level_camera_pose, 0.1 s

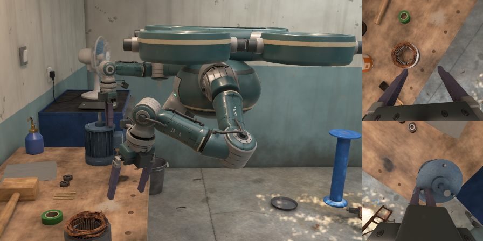R -291 436 1527, 0 100 0, -60 1 80, 15. L -131 434 892, -25 95 17, 76 8 64, 80. Camera 612, 1 26 96, 100 -2 0
R427609632500600500440501580015 L467608473475595517576508564080

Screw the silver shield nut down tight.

R427609632500600500409500541015
